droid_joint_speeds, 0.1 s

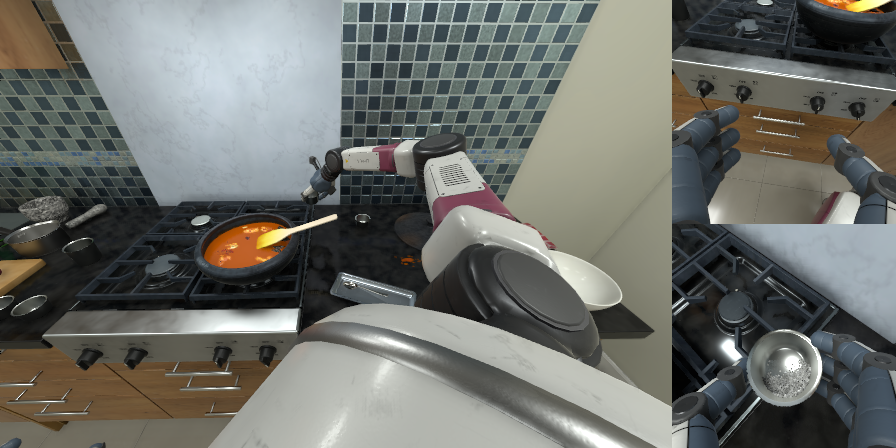R joints 105 72 58 66 103 36 -92, 628 -657 1061, 63 -9 -77, -14 -99 0, 55, tips 0 -37 145, 23 34 147, 0 36 147, -23 30 146. L joints 55 66 99 138 27 35 -45, 442 102 1039, 56 -64 -53, -75 -66 0, 83, tips 0 51 145, 23 -50 147, 0 -50 147, -23 -50 147. Torso joints 311. Camera 92 -72 1472, 48 -67 -57, -81 -58 0

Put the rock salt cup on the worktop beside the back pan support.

[-0.79, -0.18, 0.43, -0.84, 1.21, -0.01, -1.42, 0.68, 0.000, 0.000, 0.000, 0.000, 0.000, 0.000, 0.000, 0.000, 0.000, 0.000, 0.000, 0.000, 0.00, 0.01, 0.00, 0.00, 0.00, 0.00, 0.00, 0.34, 0.000, 0.000, 0.000, 0.000, 0.000, 0.000, 0.000, 0.000, 0.000, 0.000, 0.000, 0.000, 0.000]
